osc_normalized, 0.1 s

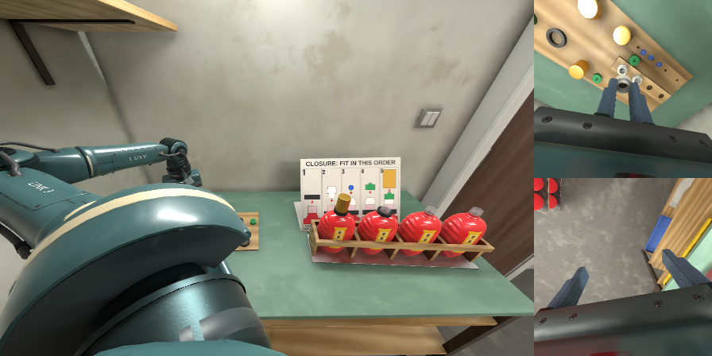R 377 -298 344, 0 0 -100, 0 100 0, 110. L 124 635 170, 0 0 -100, -99 14 0, 19. Base. Head 56 32. Camera 79 74 589, 47 70 -54, 83 -56 0

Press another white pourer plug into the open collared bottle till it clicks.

[0.000, 0.000, 0.000, 0.000, 0.000, 0.000, -1.00, 0.098, -0.086, 0.064, 0.004, 0.001, 0.025, 0.77, 0.000, 0.000, 0.000, 0.000, 0.000]
